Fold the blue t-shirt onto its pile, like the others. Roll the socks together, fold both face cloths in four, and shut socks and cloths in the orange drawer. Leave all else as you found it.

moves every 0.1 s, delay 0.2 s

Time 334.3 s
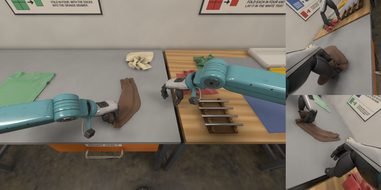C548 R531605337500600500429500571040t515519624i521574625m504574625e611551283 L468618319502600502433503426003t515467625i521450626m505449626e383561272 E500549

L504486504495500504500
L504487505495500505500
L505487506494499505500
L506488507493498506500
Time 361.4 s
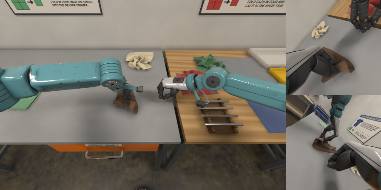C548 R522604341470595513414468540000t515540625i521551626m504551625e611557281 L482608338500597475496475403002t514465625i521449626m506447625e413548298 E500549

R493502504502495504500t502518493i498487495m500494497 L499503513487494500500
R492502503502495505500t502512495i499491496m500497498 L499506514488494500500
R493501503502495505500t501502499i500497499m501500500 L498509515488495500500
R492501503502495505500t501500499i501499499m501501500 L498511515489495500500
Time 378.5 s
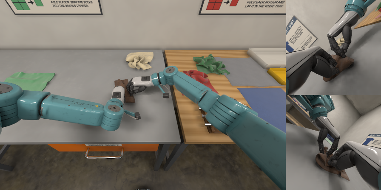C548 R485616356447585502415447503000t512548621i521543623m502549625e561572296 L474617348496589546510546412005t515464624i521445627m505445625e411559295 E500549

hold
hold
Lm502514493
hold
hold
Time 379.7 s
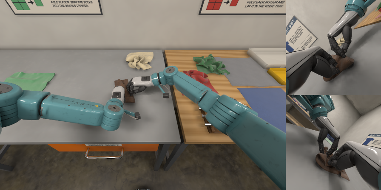C548 R485616356447585502415447503000t512548621i521543623m502549625e561572296 L474617348496589546510546412004t516465624i522445627m506445625e411559295 E500549

R513489500e521495501
R516490499500501500500e523498498
R517491498500502499500
R518494497
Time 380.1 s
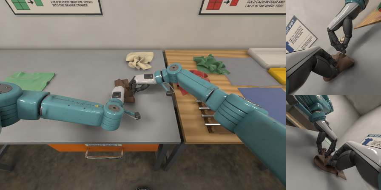C548 R489612355447585502415447503000t512548621i521543623m502549625e567571296 L474617348496589546510546412004t516465624i522445627m506445625e411559295 E500549

R517495497500501499500t507526485i498485491m503490494 L500504500
R515497497t506521489i499489494m503492495
R511498498499501500500t504515492i499492496m502494496
R506499499t503509495i501496498m501496497
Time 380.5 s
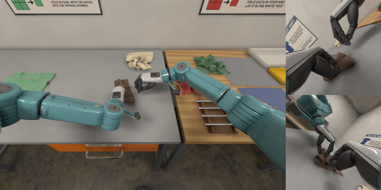C548 R496609354448586503414448505000t512548621i521543623m502549625e577571295 L474617348496589546510546412004t516465624i522446627m506445625e411559295 E500549

Rt503501499i503501501m501498499
R500501500500500500500t502495501i504505502m501500501
R499501501
R500500501 L500504499
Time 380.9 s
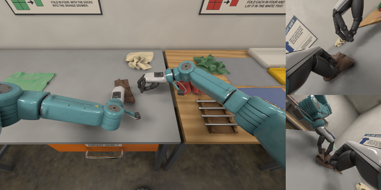C548 R499608354449586503415448506000t512547621i523546624m503551625e580571294 L474617348496589546510546412004t516465624i522446627m506445625e411559295 E500549

R502499500500501500500t500497500 L501503496499499500500
R506498499 L501503493498498500500
R509498497500501499500i502505502 L503501489498498500500
R510497496500502499500 L504499486497497500500
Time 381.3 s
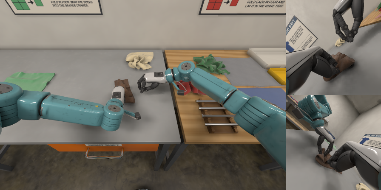C548 R500608354449586504415448506000t512544621i523545624m503551626e582572293 L474617347495589545511545412004t516465624i522446627m506445626e411559295 E500549

R511497495500503499500 L504497485494497500500
R512498495500503499500 L504495486492497499500t505460479
R511499495t500505498i499496498m500498498 L504493489489497498500e502492503
R510499494500502500500t501519492i497487494m501493496 L504491491486497498500
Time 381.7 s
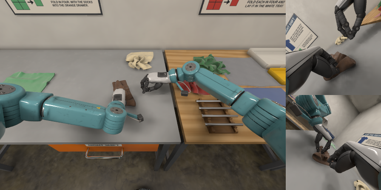C548 R504606352450587506414450509000t512543621i524550626m503551626e588571291 L476616341494592539515540409004t516465624i522446626m506445626e412560295 E500549

R508499495500502500500t503530483i497479489m502488493 L502491496485498498500m499514493
R505499496t502523488i497489494m501491495 L500491501485498497500
R503500497t501515493i500497498m501493496 L499492505484498497500
R502501498t501507496i504500500m501494497 L499493506484498497500
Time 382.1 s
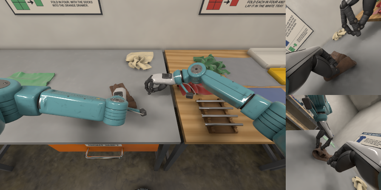C548 R508606350451587507414450512000t512548620i521541622m503551626e593571288 L477613338496598521519521404004t516466625i522447626m508446625e412556296 E500549

R502500498t501499500i504505503m502497499 L499494507485498497500
Rt498493502i502509504m502499500 L499495508485498496500
L499497509485498496500i496528485e502492503
L498498510485498496500t505458478
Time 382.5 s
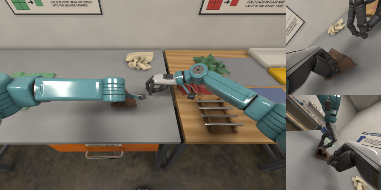C548 R509606349451587507414450511000t512548620i524543623m502552626e594571288 L477610340500600498522498403004t515466625i522448626m509447625e412552297 E500549

Ri499501500 L497498511485498496500
Ri498499500 L497499511485498496500
Rm500499499 L497500512486498496500
L496501513486498496500
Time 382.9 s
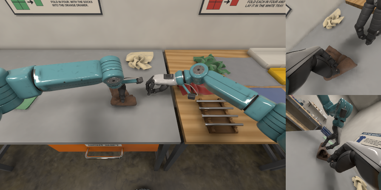C548 R509606349451587507414450511000t511544621i524549625m503552626e594571288 L476609342506597478524478406004t515466625i522448626m509447625e413550298 E500549

L496502514485498496500
Ri499499500 L496503514485498496500
L497506515486499496500
L497508515486499496500
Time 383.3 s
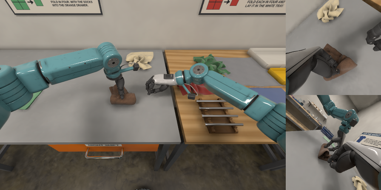C548 R509606349451587507414450511000t511544621i523549625m503552626e594571288 L475609348513589456525454415003t515466625i522449626m509447625e420551300 E500549

Ri499499500m500498500 L497507512489499497500
L497505509493499498500
L498502505496500499500
Rt499500500i500499500
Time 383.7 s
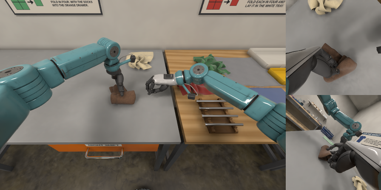C548 R509606349451587507414450511000t511543621i522548625m503551626e594571288 L474612352518578440523438425003t515467625i522449626m509447625e431552302 E500549

L500500500
hold
hold
hold
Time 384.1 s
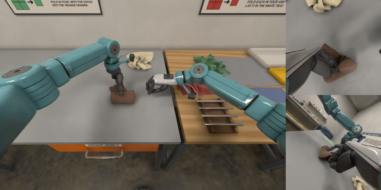C548 R509606349451587507414450511000t510543621i522548625m503551626e594571288 L474612353519576438522436427003t515467625i522449626m509447625e432552302 E500549

hold
L499500501507499502500t505461482i497524488m496511495
L498499501513498504500t502481493i499506496m496498498
Rm501498499 L498500501515498505500t501509500i500482501m497481501
L498501502514498505500t501519499i500476500m500476500e482495497
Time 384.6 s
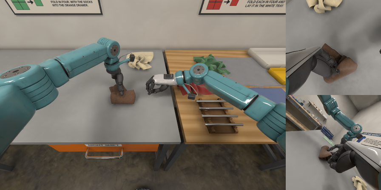C548 R509606349451587507414450511000t510543621i522548625m503551626e594571288 L473612354518581444524441423004t514466625i521449626m505447625e427552302 E500549

L498501503513498504500t501523500i499474499m500478500
L498500503513498504500t501518499i500484499m500488500
R500500500 L498500503513498504500t500506500i500494499m500496500
L497501504512499504500t500499500
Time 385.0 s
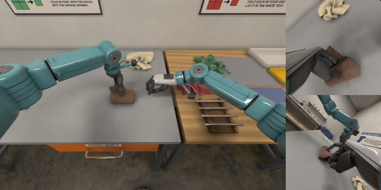C548 R509606349451587507414450511000t510543621i522548625m503551626e594571288 L472612355513591460530458414041t515481624i521426626m504424625e421550301 E500549

L497501504511499504500i500501500m500501500
L497501504510498504500
L497500504510498504500
L497500503509498504500
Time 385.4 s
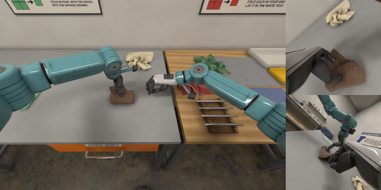C548 R509606349451587507414450511000t510543621i522548625m503551626e594571288 L471613357508598479534478409051t515487624i521420625m504420625e418550300 E500549

L497501503509498504500
L497501504509498503500
L497501504508498503500
L497501503507498503500t500498500
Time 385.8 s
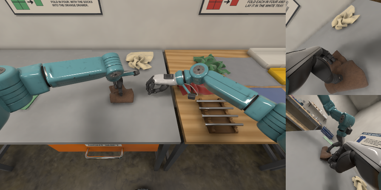C548 R509606349451587507414450511000t510543621i522548625m503551626e594571288 L469613360503600493538493408051t515486624i521421625m504421625e417551299 E500549

L497501503507498503500
L498500503507499503500
hold
hold
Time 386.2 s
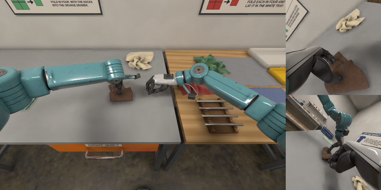C548 R509606349451587507414450511000t510543621i522548625m503551626e594571288 L468613361499600504541504409050t515486624i521421625m504421625e417552299 E500549

L499501500
Rm500499499
hold
hold
